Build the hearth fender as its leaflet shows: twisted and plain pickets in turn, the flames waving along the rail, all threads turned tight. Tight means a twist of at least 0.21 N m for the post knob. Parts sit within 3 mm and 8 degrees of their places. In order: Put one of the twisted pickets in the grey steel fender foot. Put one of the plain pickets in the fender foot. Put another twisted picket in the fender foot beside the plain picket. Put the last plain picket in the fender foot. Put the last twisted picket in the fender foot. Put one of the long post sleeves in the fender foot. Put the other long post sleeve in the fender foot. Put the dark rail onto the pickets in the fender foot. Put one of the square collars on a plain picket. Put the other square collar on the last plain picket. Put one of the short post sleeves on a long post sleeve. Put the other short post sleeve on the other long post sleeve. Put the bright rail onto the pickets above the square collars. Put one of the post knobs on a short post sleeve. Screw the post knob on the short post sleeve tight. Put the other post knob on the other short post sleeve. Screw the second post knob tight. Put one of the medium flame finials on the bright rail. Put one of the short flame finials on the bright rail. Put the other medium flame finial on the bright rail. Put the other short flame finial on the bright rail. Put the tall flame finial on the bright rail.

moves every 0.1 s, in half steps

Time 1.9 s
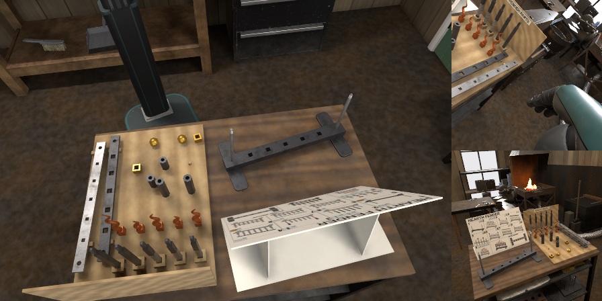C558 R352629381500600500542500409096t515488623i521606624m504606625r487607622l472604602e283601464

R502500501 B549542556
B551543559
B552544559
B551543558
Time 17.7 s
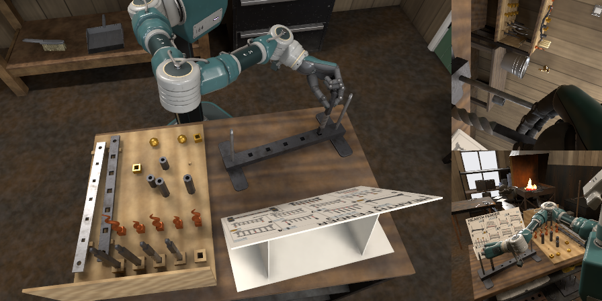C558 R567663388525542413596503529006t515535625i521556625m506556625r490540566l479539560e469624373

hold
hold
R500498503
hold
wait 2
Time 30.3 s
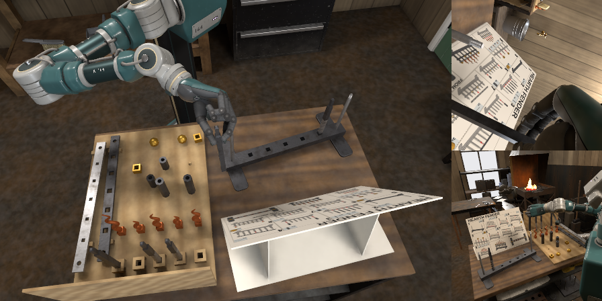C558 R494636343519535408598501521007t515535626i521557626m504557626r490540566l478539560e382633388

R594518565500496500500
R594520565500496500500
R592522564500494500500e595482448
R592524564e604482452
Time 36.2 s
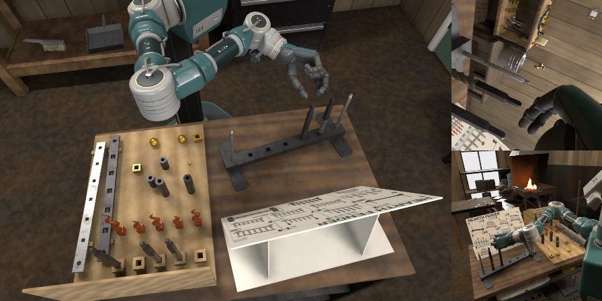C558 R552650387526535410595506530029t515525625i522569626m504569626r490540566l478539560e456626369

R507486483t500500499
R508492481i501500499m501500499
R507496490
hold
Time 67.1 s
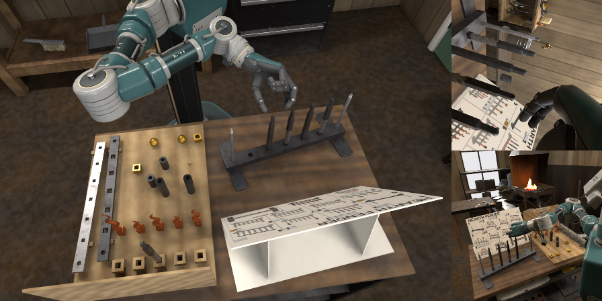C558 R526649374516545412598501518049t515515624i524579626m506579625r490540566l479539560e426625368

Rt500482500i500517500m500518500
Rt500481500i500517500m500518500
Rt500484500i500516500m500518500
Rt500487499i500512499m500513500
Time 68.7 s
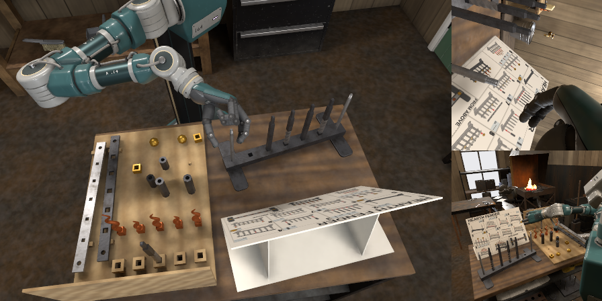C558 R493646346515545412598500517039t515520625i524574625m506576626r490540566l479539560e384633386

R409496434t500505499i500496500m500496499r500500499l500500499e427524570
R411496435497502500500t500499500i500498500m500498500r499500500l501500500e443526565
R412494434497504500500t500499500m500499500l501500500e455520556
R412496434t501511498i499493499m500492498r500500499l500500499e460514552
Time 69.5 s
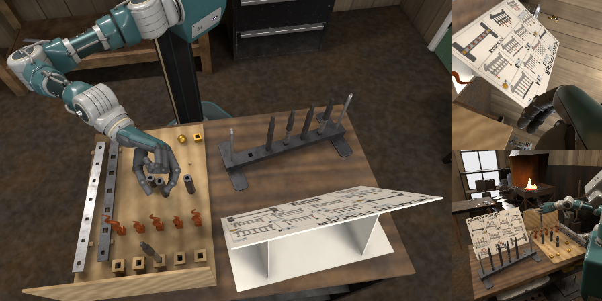C558 R456647315512543410599500514025t515527624i524567625m506568625r490540566l478539560e366639406

R444516410497502500500
R464526410497502500500t500498500
R484536417
R499542437499502502500
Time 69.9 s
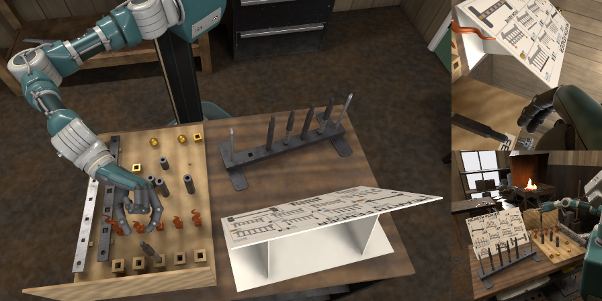C558 R449653296511542410599500513029t515525624i524568625m506569625r490540566l478539560e370637401

R505542462
R505526486
R503508500
hold
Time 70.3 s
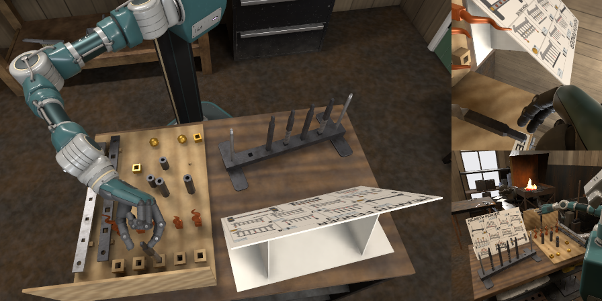C558 R449658292510542410599501512029t515525624i524568625m506569625r490540566l478539560e372637398

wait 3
R504496505
hold
R504496505
hold
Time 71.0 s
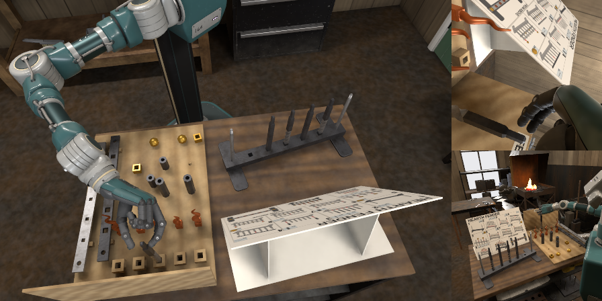C558 R450658293510542410599501512029t515525624i524568625m506569625r490540566l478539560e372637398

hold
hold
R499514504498502499500
R499532504
R499540504500502500500
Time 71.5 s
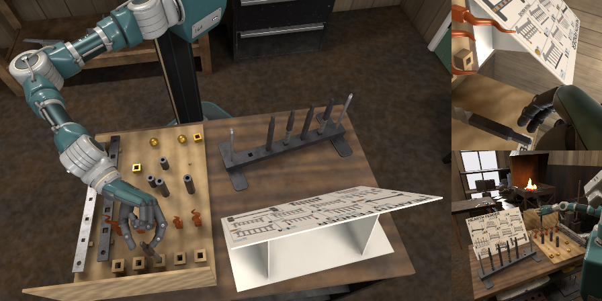C558 R450661293510541409599501511029t515525624i524568625m506569625r490540566l478539560e372637398

R502534504500502500500
R502528504
R501522506
R501512506
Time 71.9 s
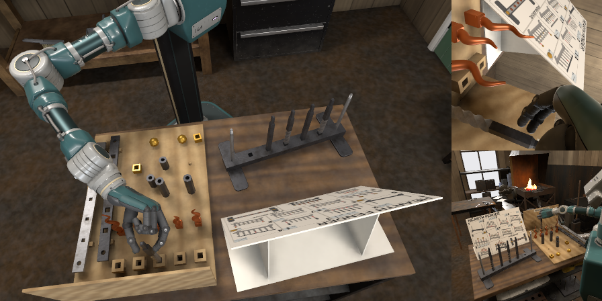C558 R450668293509541409599501511029t515525624i524568625m506569625r490540566l478539560e372637398

R501504506
hold
hold
Rt501507500i497494500m498493500
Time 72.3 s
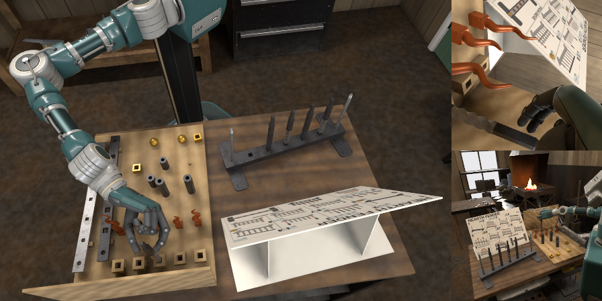C558 R450669293509541409599501511029t515525624i524568625m506569625r490540566l478539560e372637398

Rt501513501i498494501m497493501
Rt501513500i498494500m498493500
Rt501509500i499494500m499491499
Ri499493500m500490498
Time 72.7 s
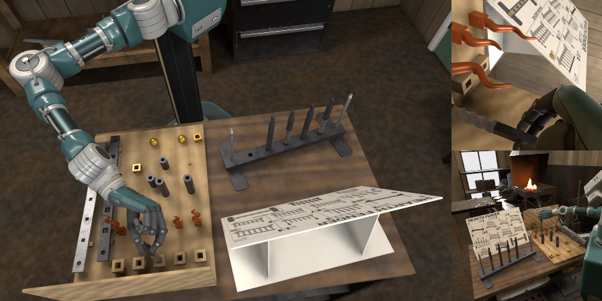C558 R450669293509541409599501511009t516536625i521561626m504560626r490540566l478539560e372637398

Rt500505499i500494500
Rt500509498i500494500m501490497
Rt500514496i500491498m501490496
Rt501518494i499489496m501491496
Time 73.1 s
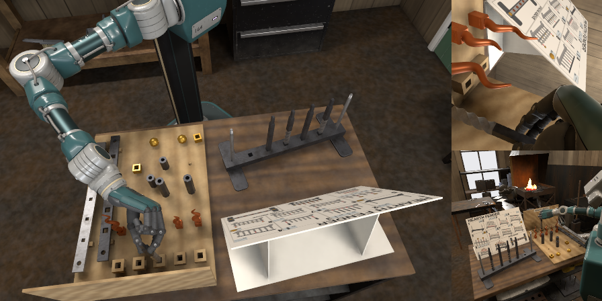C558 R450669293509541409599501511007t516534626i522557626m504556626r490540566l478539560e372637398

Rt500520493i499489496
Rt500522492
hold
R502494504
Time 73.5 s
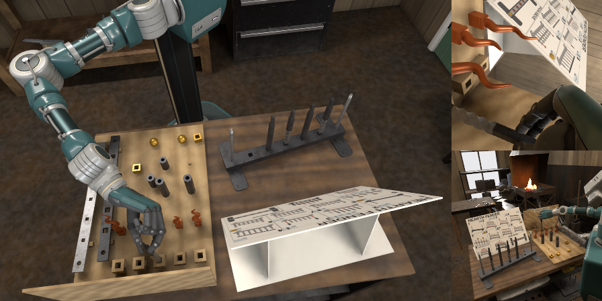C558 R450669293509541409599501511006t515536625i522557626m504557626r490540566l478539560e372637398

R502474504
R502450504
R506424512502488501500
R511408523505472504500
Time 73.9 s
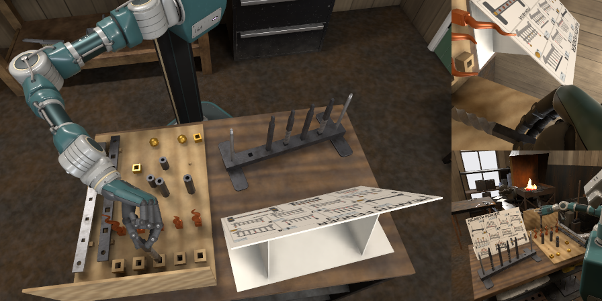C558 R450658294514543411599501516006t516536625i522557626m504557626r490540566l478539560e372636398

R523402539510460510500
R536410556517452517500
R550424568521448525500
R559438572523444529500
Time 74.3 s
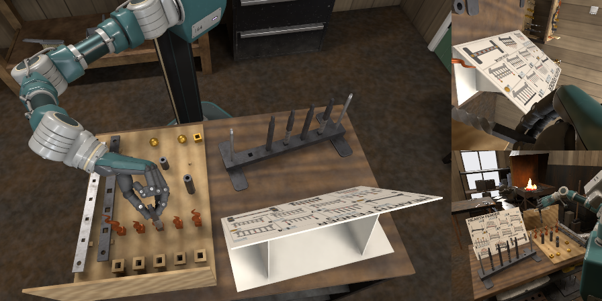C558 R459641306536557426586510549006t516536625i522557626m504557626r490540566l478539560e377635392

R568452576521442532500
R571464579517440535500
R575476581511440530500e571462453
R577486581506442522500e565464461
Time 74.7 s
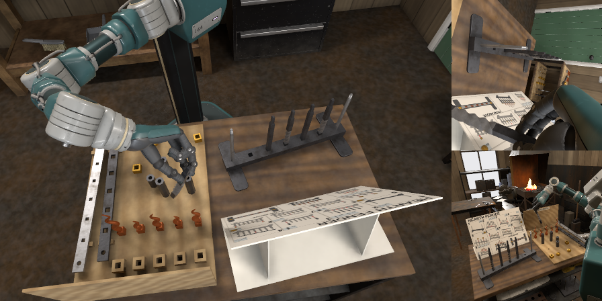C558 R475635322548573451554518582006t516536625i522558626m504557626r490540566l478539560e392628381

R575496581503444510500e549476474
R573506580500446497500
R569516579500448483500
R567526578504450474500
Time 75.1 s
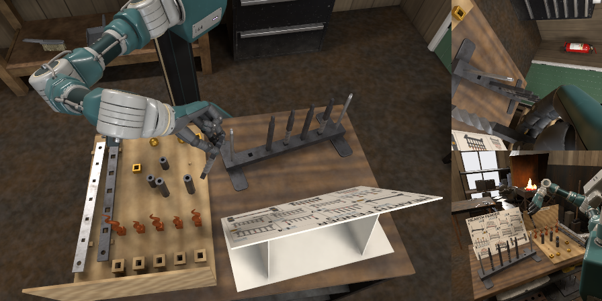C558 R491637340567570474520517597006t516536625i522558626m504557626r490540566l478539560e399625376

R564534579509454467500
R561542579511456464500
R555552577514458463500e513522492
R550562574515460469500e521528488
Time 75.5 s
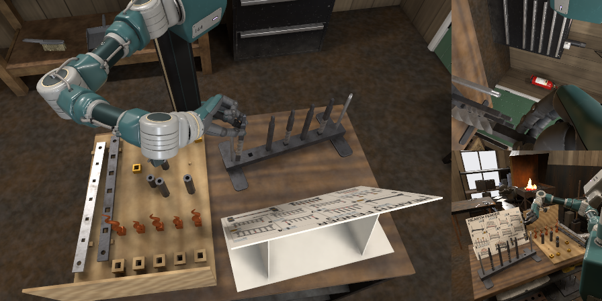C558 R505647357586551504491507599006t516536625i522558626m504557626r490540566l478539560e402630375

R539572565514462478500
R530576554509466487500
R517566535505474494500
R507552517501484498500e527550493
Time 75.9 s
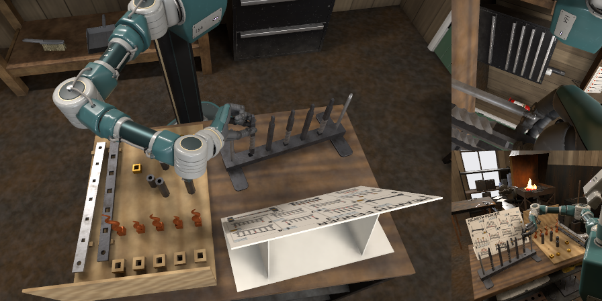C558 R510661367587543526470502595006t516536625i522558626m504557626r490540566l478539560e408636372

R500528507500492500500
hold
hold
hold
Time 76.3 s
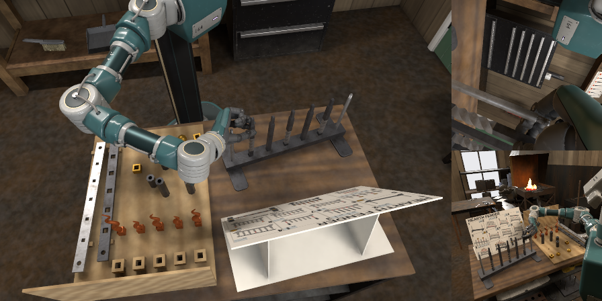C558 R510664367586543528468502595006t516536625i522558626m504557626r490540566l478539560e410641372

hold
hold
R499500502
hold
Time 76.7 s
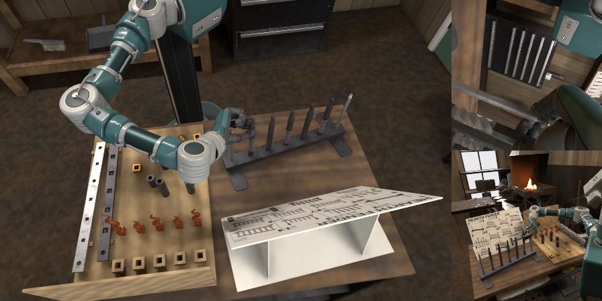C558 R510664367586543528468502595006t516536625i522558626m504557626r490540566l478539560e410641372

R499500502
R499498502
hold
hold
R500498503500498500500
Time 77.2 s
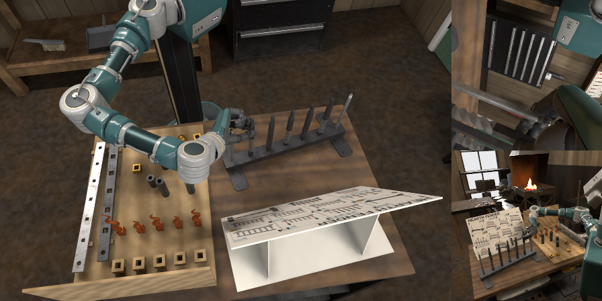C558 R510664367586543528468502595006t516536625i522558626m504557626r490540566l478539560e410641372

R500498503500496500500
R500498503500494500500e512512497
R499498504500494500500e512514497
R499500504499494502500e511516498
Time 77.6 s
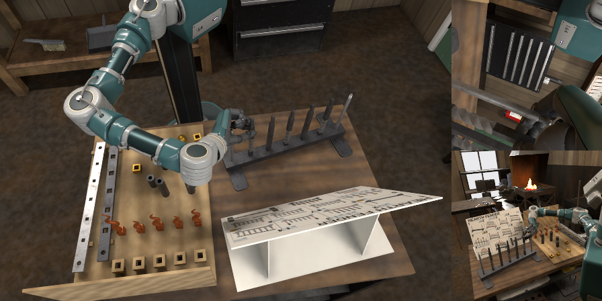C558 R510664367584543532464502593006t516536625i522558626m504557626r490540566l478539560e411643371

hold
R501500506500498500500
R499500504e506512499
R499504504e506514499
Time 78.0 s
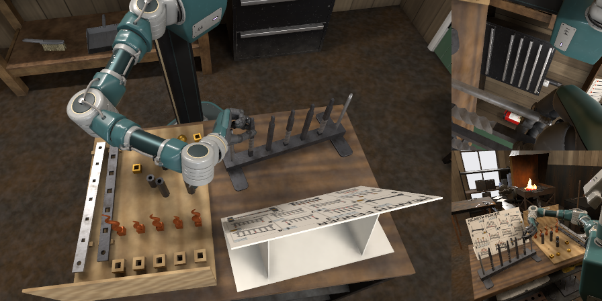C558 R510664368584543533462502593006t516536625i522557626m504557626r490540566l478539560e413645371

R499508502e502512501
hold
hold
hold
R501512506499500502500e506510499
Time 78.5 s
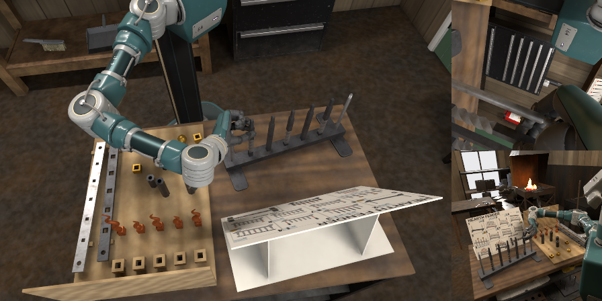C558 R510665367584543533462502593006t516536625i522558626m504557626r490540566l478539560e413646371

R503524507e507520500
R502520504499500502500e503518502
R500506503
hold
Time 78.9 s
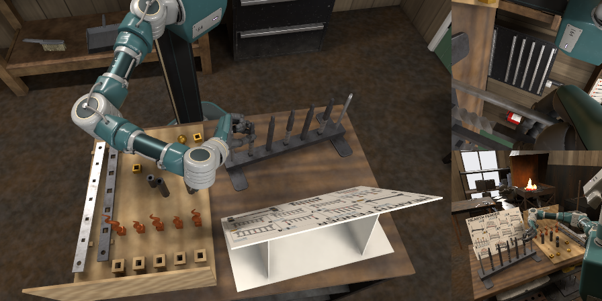C558 R510669368583544533462502593006t516536625i522558626m504557626r490540566l478539560e413649372

hold
R500496503t498503499i499492497m500493497
R500492503t499501500i500497499m500498499e506508499
R500480503t500500499i500501500m500501500e507514500
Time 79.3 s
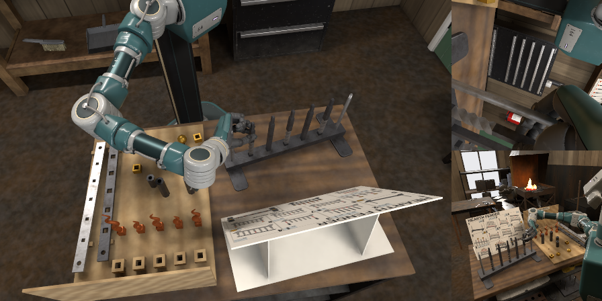C558 R510669368584544533462502593008t515533626i521556626m504556626r490540566l478539560e413650372

R500470503t500501499i500503500m500503500e507512500
R498464503t500500499i500503500m500503500e508508499
R498468503t500499500i499503500m500503500
R500474503t500495500i500505500m500505500
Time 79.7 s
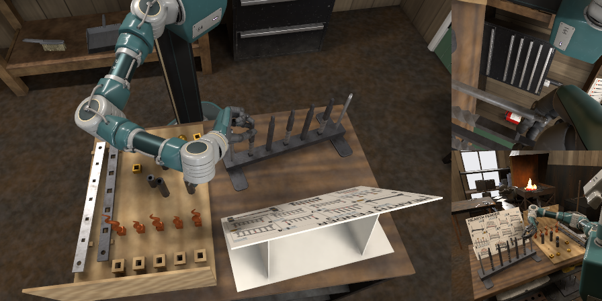C558 R510662368584544533463502593012t516533625i522560626m504559626r490540566l478539560e414651372

R500480503t500491500i501509500m501510500
R500490503i502508499m502508499
Rt499495499
hold
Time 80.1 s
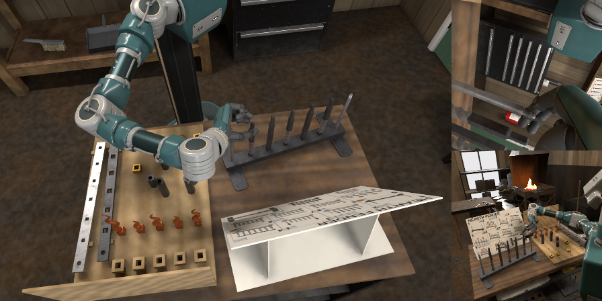C558 R510660368583544533462502593029t516525625i523569625m505568625r490540566l478539560e415651371

Ri501500500
Rt500497500i501502500m501503500
Rt500492500i500508500m501509500
Rt500487500i500514500m500514500
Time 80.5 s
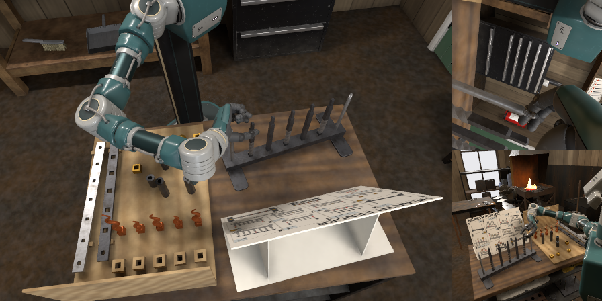C558 R510660368584544533462502593039t515520624i524574625m507574625r490540566l478539560e415651371

Rt500483500i500517500m500517500
Rt500482500i500518500m500517500
Rt500481500i500517500m500518500
Rt500482499i500516499m500518500
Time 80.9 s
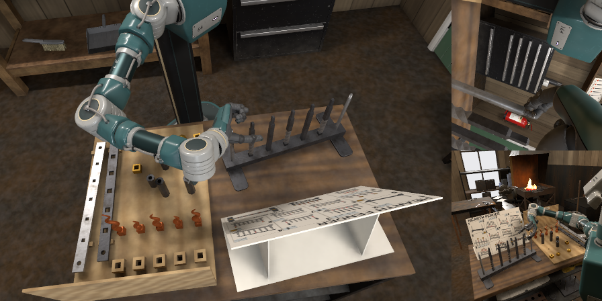C558 R510660368584544533462502593083t515498625i524596626m506596625r490540566l478539560e415651371

Rt500487499i500511499m500513500
Ri500507499
hold
Rm500501500
Rt500499500
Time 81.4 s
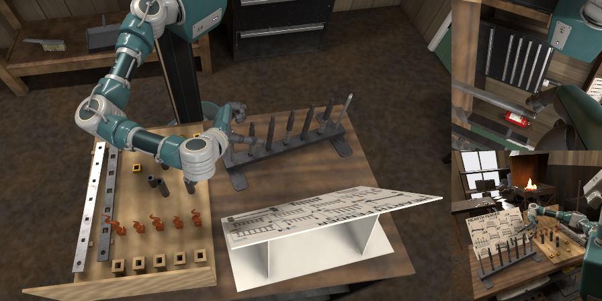C558 R510660368584544533462502593096t515488623i524606624m507606625r490540566l478539560e415651371

R496488502499504504500t500509501i500495501m500495500
R486466499505516514500t500515501i500490501m500489500
R470454493508528523500t500512501i500488501m500489500
R451456486512536531500t500509501i500488500m500488500
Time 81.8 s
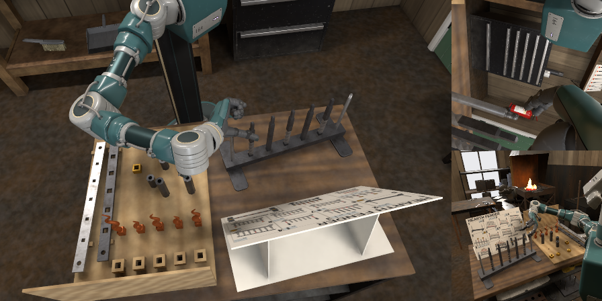C558 R507655366582551525473496596082t515499624i524596626m506597625r490540566l478539560e411648372

R439468478513540537500t500505501i500489500m500488500
R438482473515544538500t500502499i500489500m500488500
R443496473515544538500t500501498i500489500m500488500
R447506474515544538500t500506499i500489500m500488500
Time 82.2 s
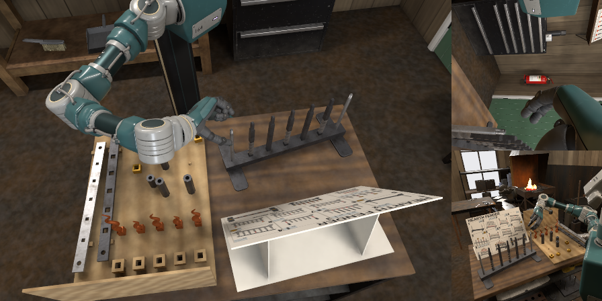C558 R494651360571570508507483598063t515504625i524582626m506583626r490540566l478539560e399641377

R450514474513542537500t500509500i500490500m500493500
R452520470513542537500t500510500i500494500m500494500
R455524470515544538500t500511500
R458526470513544539500t500501500i500499500m500499500
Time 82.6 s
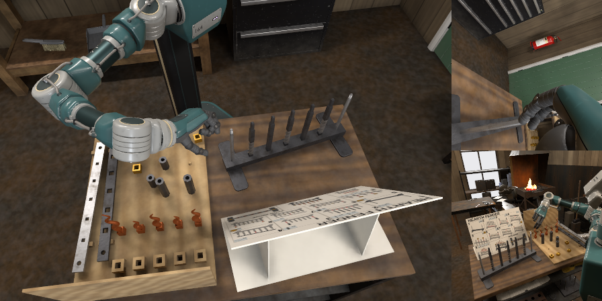C558 R483656353550587497542479588043t515515625i524573626m506574626r490540566l478539560e391638381

R460530471513544539500t500507499i500495499m500495499r500500499l501500499
R462536470513544537500t500501500i500499500m500499500r499500500l501500500
R463544469513544537500t500504500i500499500m500498500r500500499
R463550466513542539500t500502500i500502500m500502500r500500501
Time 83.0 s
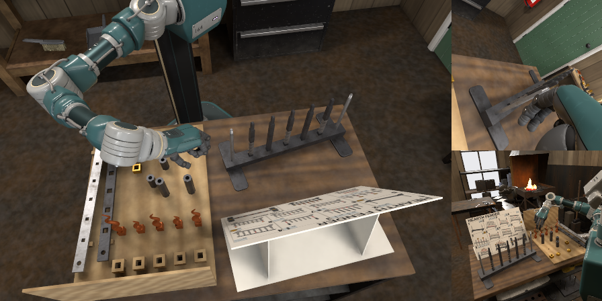C558 R473665346522597494572487568037t515519625i524571625m506571625r490540566l479539560e389637382

R470554471513540537500m500501500
R480554480511534530500t500502500
R487542491506522519500i500501500
R496520499503510510500
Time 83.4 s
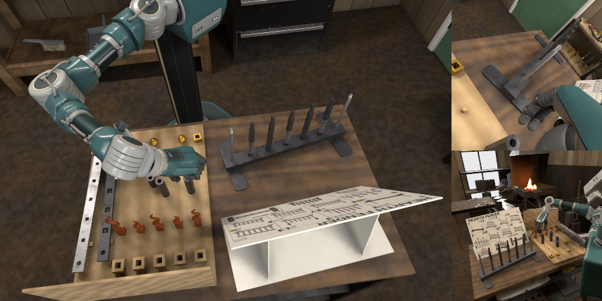C558 R467676341500600500588500548036t515521624i524572625m506572625r490540567l479539560e390638382

Rr500500499
R500498503
hold
Re498494499
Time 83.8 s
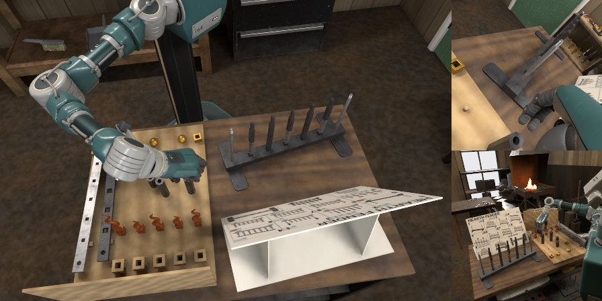C558 R467676341499600501588501547036t515522625i524572625m506572625r490540566l479539560e390638382

hold
hold
R500500503
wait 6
R502500504
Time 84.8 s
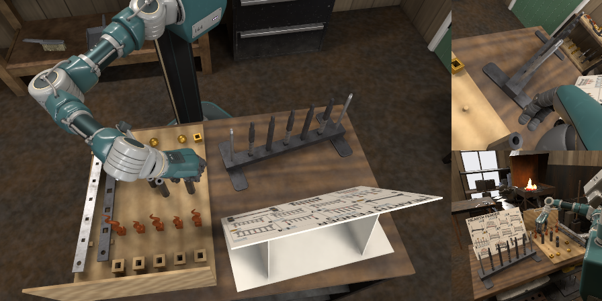C558 R467676341499600500588501547036t515522625i524572625m506572625r490540566l479539560e390637382

hold
hold
hold
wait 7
R499512504
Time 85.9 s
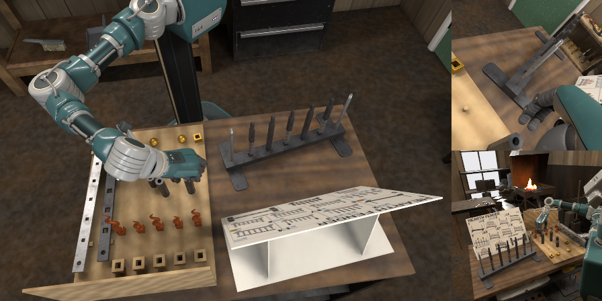C558 R467677341499600500588501547036t515522625i524572625m506572625r490540566l479539560e390637382

R499524504
R499528504
R500522503
R500512503
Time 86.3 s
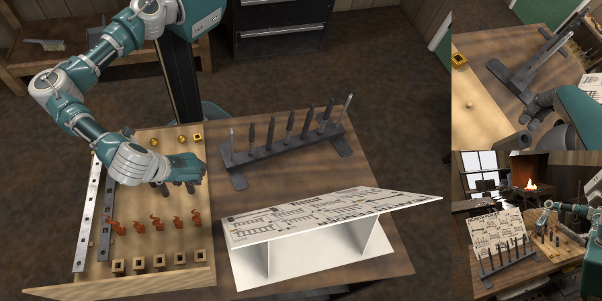C558 R467682341499600501588501547036t515522625i524572625m506572625r490540566l479539560e389638382

hold
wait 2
Rt500505500i500496500m500495500
hold
Rt500505500i500496500m500495500
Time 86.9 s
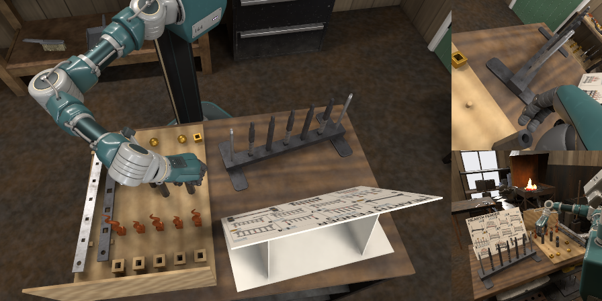C558 R467682341499600500588501547029t515525625i524569625m506569625r490540566l479539560e389638382

Rt500505500i500496500m500495500
Rt500505500i500496500m500495500
Rt500505500i500496500m500495500
Rt500505500i500495500m500495500
